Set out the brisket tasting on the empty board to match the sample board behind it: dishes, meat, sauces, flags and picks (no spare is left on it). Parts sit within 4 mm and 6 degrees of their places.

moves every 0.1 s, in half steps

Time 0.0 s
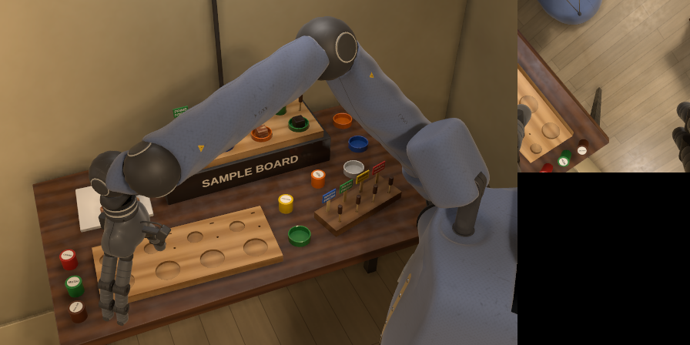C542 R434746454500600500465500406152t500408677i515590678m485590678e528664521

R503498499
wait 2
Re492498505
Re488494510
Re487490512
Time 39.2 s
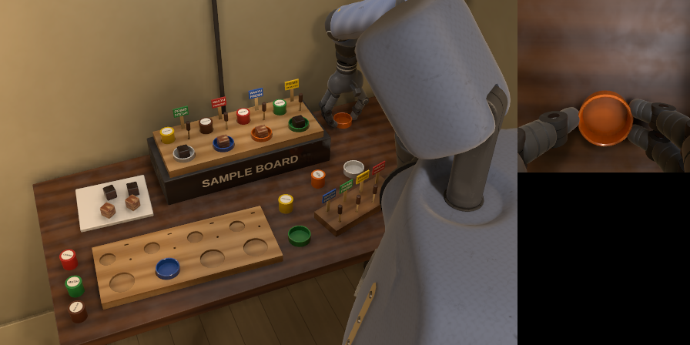C542 R558817671500600500405500469051t500463676i515536678m485537678e585672576

R501446492
R500422487
R496404482
R489396466
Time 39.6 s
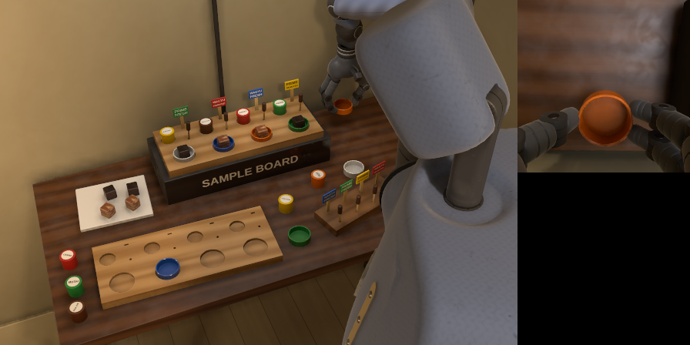C542 R558800668500600501405500469051t500463676i515536678m485537678e596668574

R483400449
R475414431
R468434415
R463456401
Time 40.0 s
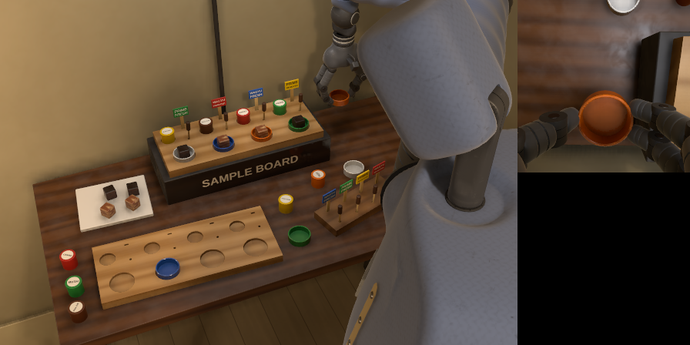C542 R552784653500600502405500470051t500463676i515536678m485537678e614667568

R459474393
R458492390e527484491
R456502390e517486496
R458510390e512498496
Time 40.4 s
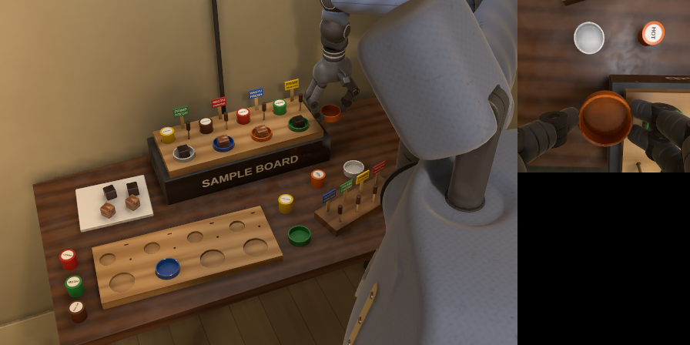C542 R543783630500600502405501470051t500463676i515536678m485537678e624665564

R457512392e510504497
R456514394e502502501
R453514393e497502501
R448512395e486500508
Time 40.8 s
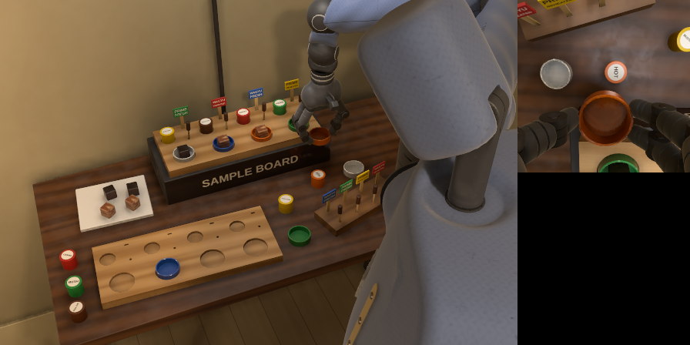C542 R533786608500600502405501470051t500463676i515536678m485537678e627666563

R443514395e476502512
R444514400e471502515
R438514402e464502516
R435512405e454502521
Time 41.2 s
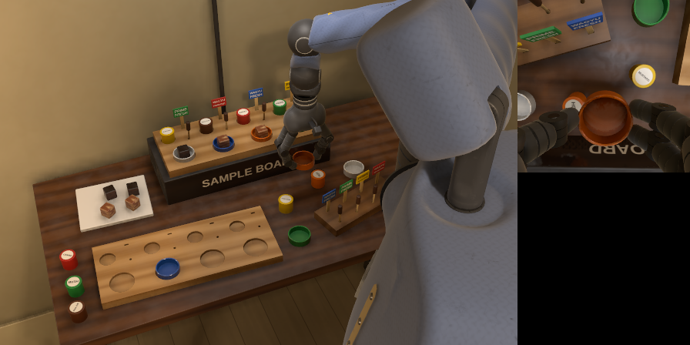C542 R520789587500600501405500470051t500463676i515536678m485537678e621666565

R432512408e444500524
R429512409e434500527
R426510412e428502526
R423512416
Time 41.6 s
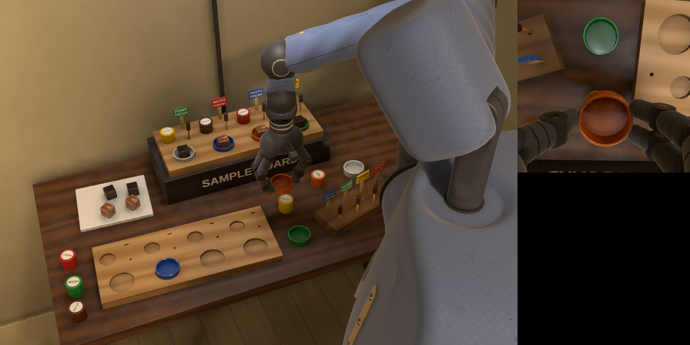C542 R505793568500600501405500470051t500463676i515536678m485537678e607666571

R421510419
R421510421
R420512423
R420512423e395502518
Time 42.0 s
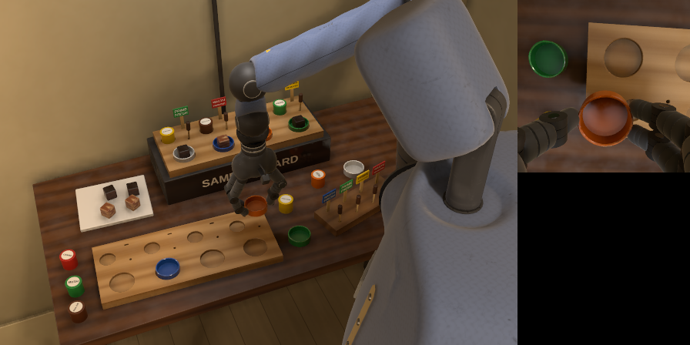C542 R488796552500600501405500470051t500463676i515536678m485537678e587668576

R418514422
R415514423
R422520424
R428522430
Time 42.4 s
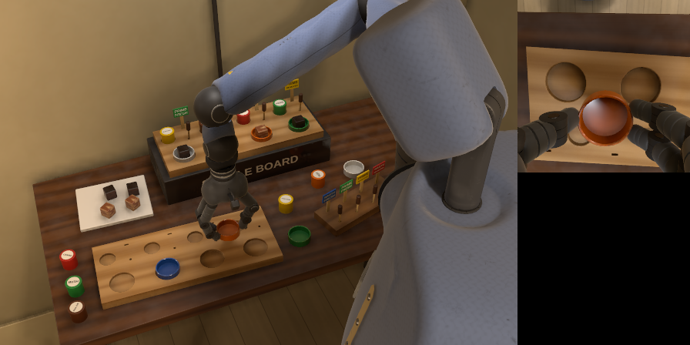C542 R470801535500600501405500470051t500463676i515536678m485537678e561669577

R435524439
R457526456e434510494
R474524471
R490512488
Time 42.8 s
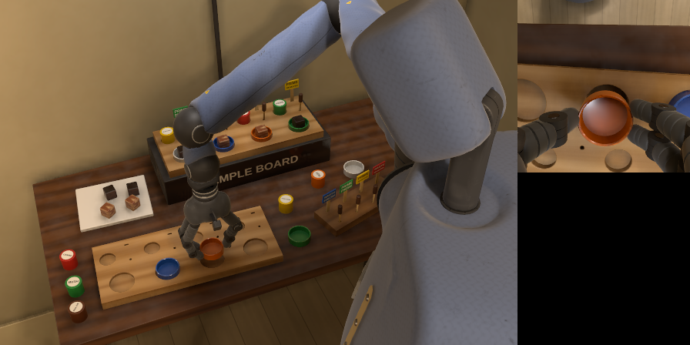C542 R462807527500600500405500470051t500463676i515536678m485537678e545671576

R498502495
hold
hold
hold
hold
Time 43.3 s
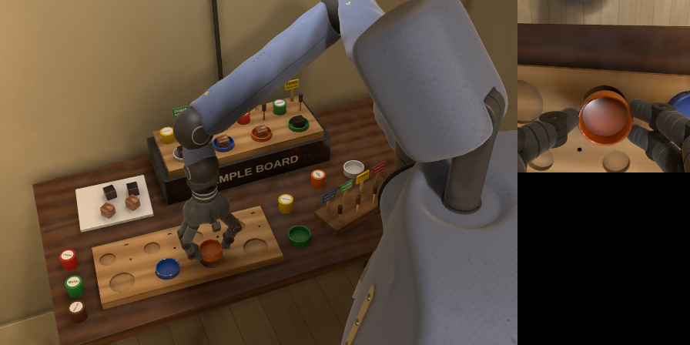C542 R461807527500600500405500470051t500463676i515536678m485537678e544672576

hold
R503498499
hold
hold
hold
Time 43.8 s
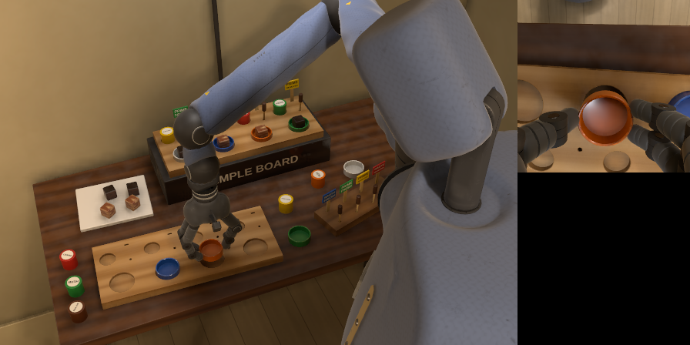C542 R461807527500600500405500470051t500463676i515536678m485537678e545672576

R501508496
R502518494
R501522496
R501518498t500504499m500496499
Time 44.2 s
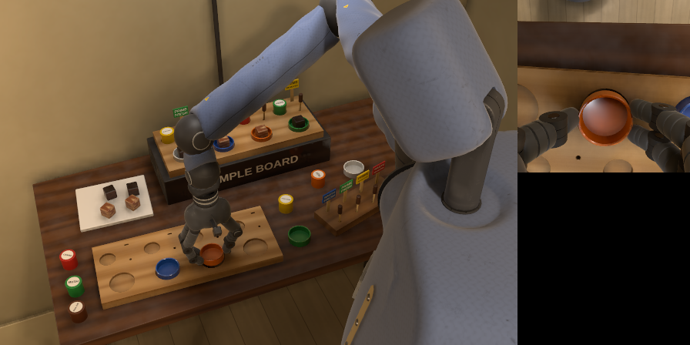C542 R462811527500600500405500470051t500463676i515536678m485537678e544673576

R501508498t500501500i500499500m500499500
R501500496t500499500i500501500m500501500
Rt500498500i500503500m500502500
Rt500497500i500504500m500504500
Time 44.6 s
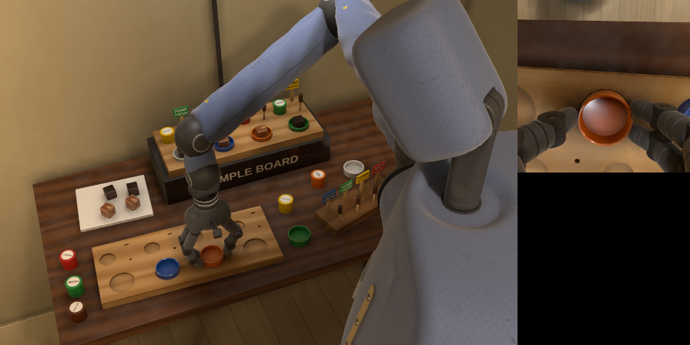C542 R462812527500600500405500470055t500461677i515538678m485539678e543674575

Rt500496500i500505500m500505500
Rt500495500i500505500
Rt500496500
hold
hold
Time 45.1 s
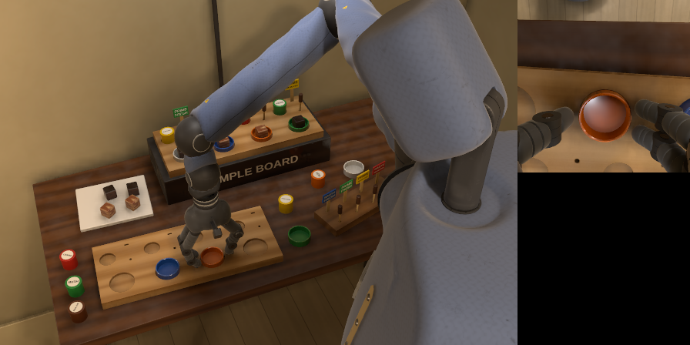C542 R462812527500600500405500470065t500456677i515543678m485543678e543674575

hold
hold
R501486498
R503474499500498500500t500496500i500504500m500504500
R509466499500492500500t500494500i500505500m500506500
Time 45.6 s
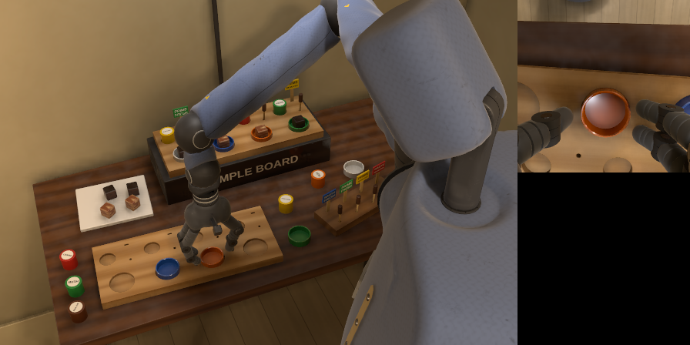C542 R462809527500600500405500468068t500454677i515545678m485545678e544673576

R516466502500484500500t500495500m500505500
R529472507500476500500
R543478512500468500500
R556484517500464500500
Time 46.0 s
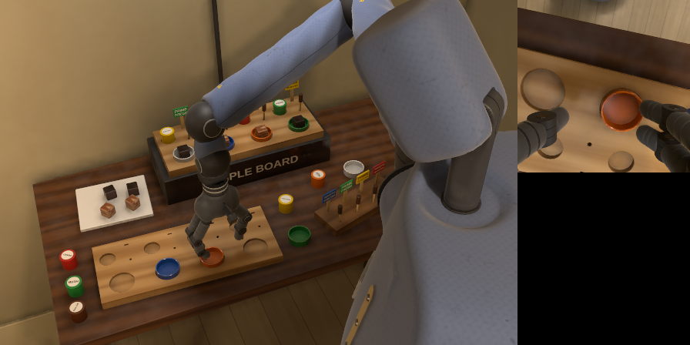C542 R469804530499600500413499450075t500450677i515548678m485548678e553671577

R561488519500464500500
R565492520501464498500
R567494521501464498500
R569496522500464500500
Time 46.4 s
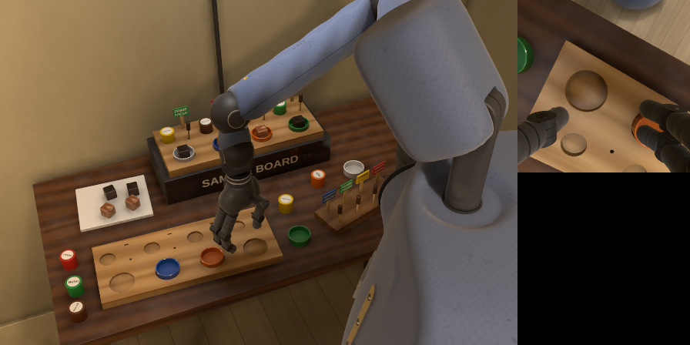C542 R483803535500600500430500429075t500450677i515548678m485548678e568670577

R571498522500464500500
R571500522500466500500
R571500522500466500500
R569500522501464498500
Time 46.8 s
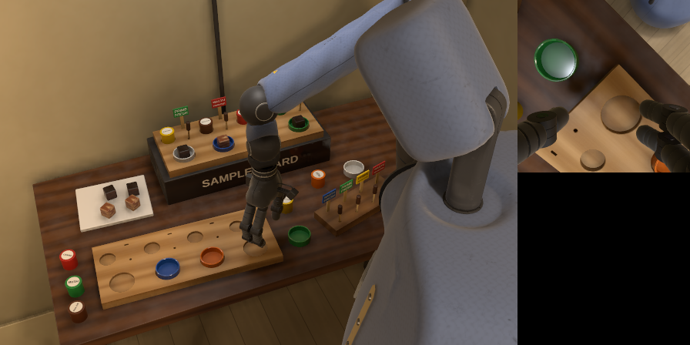C542 R498803541500600499451499413075t500450677i515548678m485548678e586669576

R567500521503464499500
R563502519502464501500
R559504518500464500500
R550504515500464500500
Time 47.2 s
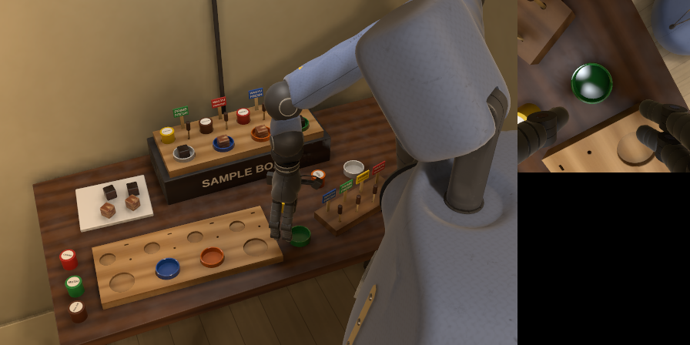C542 R511804545500600500477500403075t500450677i515548678m485548678e601667573

R540504513500466500500
R529504509500472500500
R520506503500480500500
R513504500501490498500e511506493
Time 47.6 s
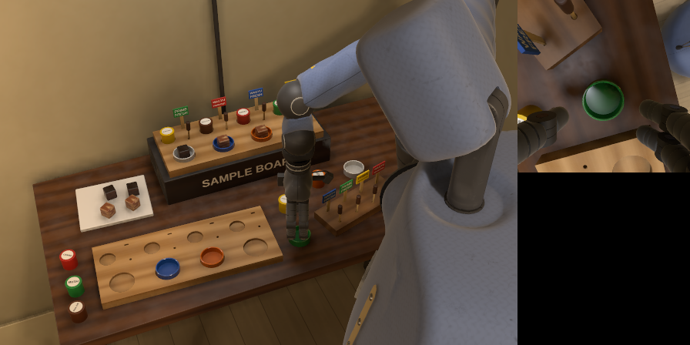C542 R516806547500600499495499400075t500450677i515548678m485548678e608666571

hold
hold
R501496498500500500500
hold
R501500498
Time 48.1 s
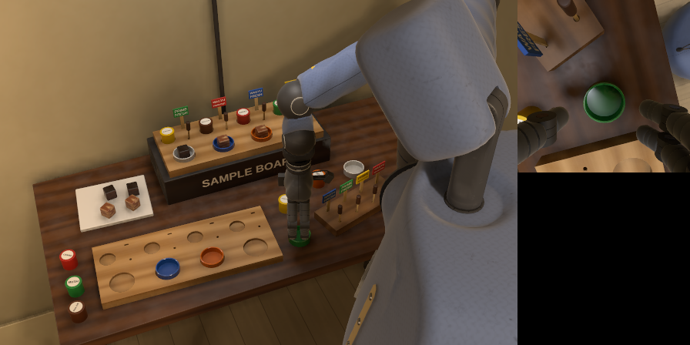C542 R517806548500600499496499400075t500450677i515548678m485548678e608667571

R503512497
R505526498502500501500
R505534498
R505538498
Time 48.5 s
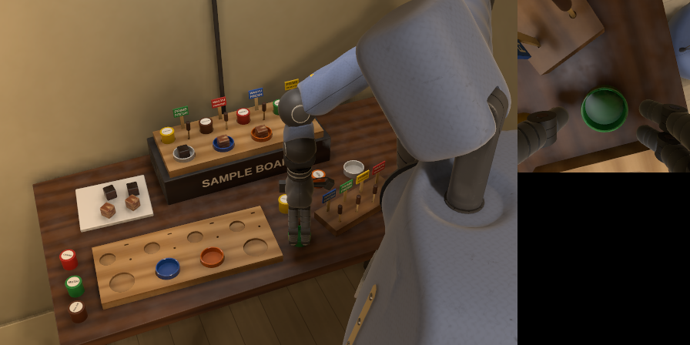C542 R517813548500600500496500400075t500450677i515548678m485548678e606667571

R503532499
R503526497
R501512496
hold
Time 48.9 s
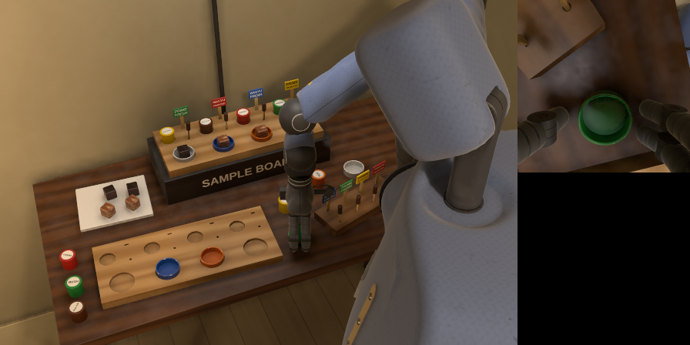C542 R517818548500600500496500400075t500450677i515548678m485548678e602668572

hold
Rt500508500i500492500m500492500
Rt500512500i500488500m500488500
Rt500512500i500488500m500488500
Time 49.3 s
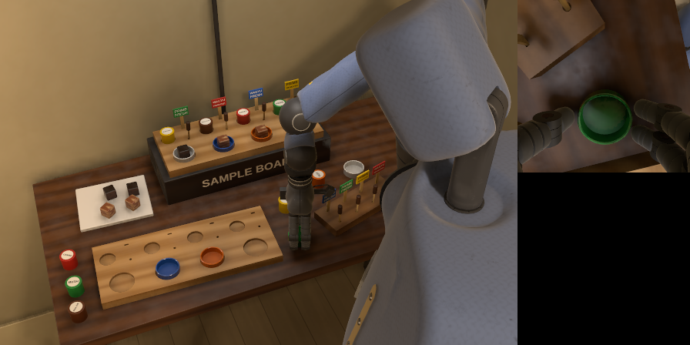C542 R517818548500600500496500400059t500459677i515540678m485540678e603668572

Rt500501500i500499500m500499500
Rt500504499i500497499m500497499
Rt500506499i500496499m500496499
Rm500495499
Ri500495499
Rt500505499i500495500m500495500
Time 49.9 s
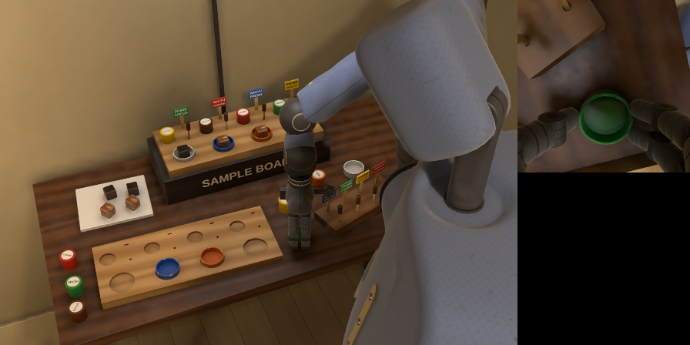C542 R517818548500600500496500400053t500462676i515537678m485537678e603668572

hold
hold
R499478497499510502500
R493456495500520500500
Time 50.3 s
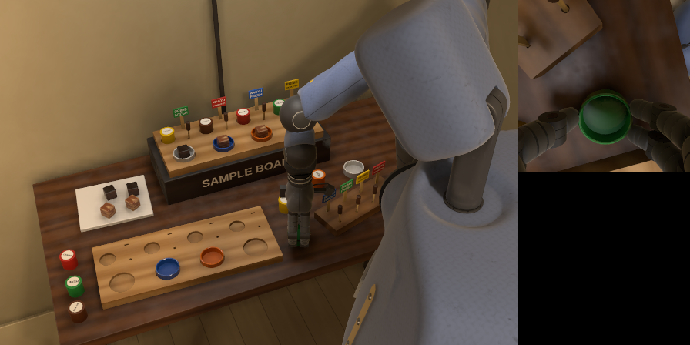C542 R517815548499600500491500400052t500462676i515537678m485537678e604668572

R477442487500522500500
R455442479500522500500
R430458470500522500500
R410476466501524498500
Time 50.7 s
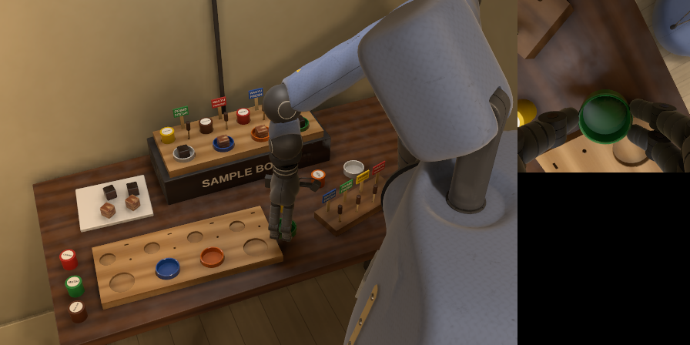C542 R505805543499600500474500403052t500462676i515537678m485537678e599668573

R406492465501524498500
R418502467500522500500
R441508474500522500500e427504511
R464508482500522500500e452500508
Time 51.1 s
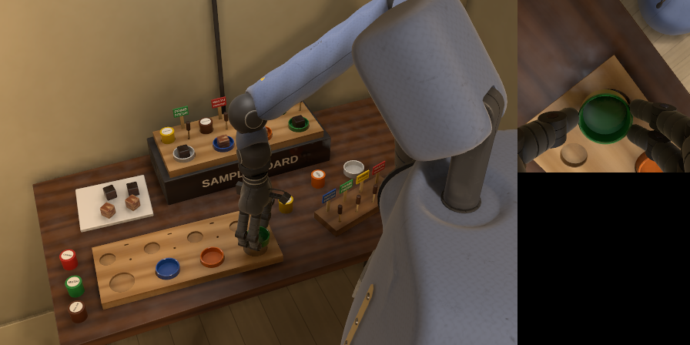C542 R490806537500600500458500409052t500462676i515537678m485537678e578669577

R485504490e478502502
Re497498501
R501498496499500502500
hold
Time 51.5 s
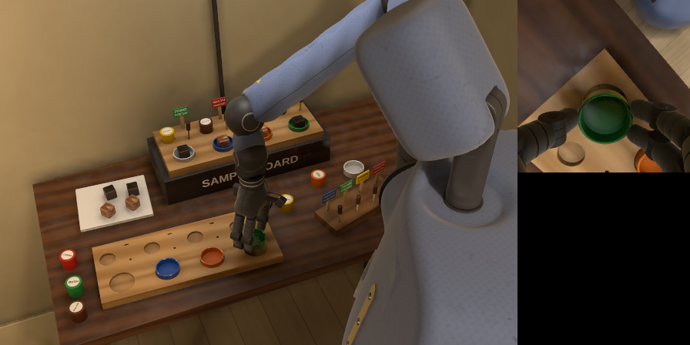C542 R488807536500600500454500411052t500462676i515537678m485537678e574669577

hold
R503506499
R503518497
R503522497
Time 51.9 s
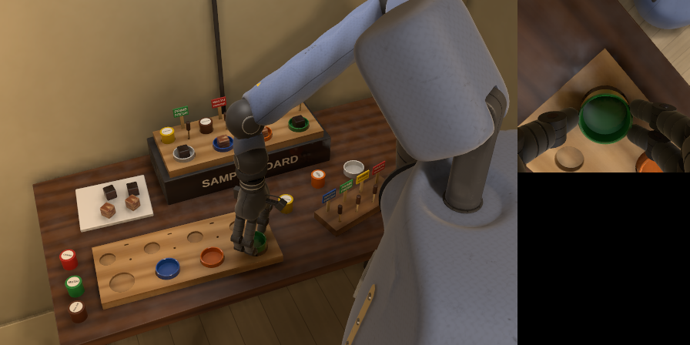C542 R488810536500600500455500411052t500462676i515537678m485537678e574670577

R503518497500502500500t500504499i500497499m500497499
R503510497t500501500i500499500m500499500
Rt500499500i500501500m500501500
R501496498t500498500i500502500m500502500
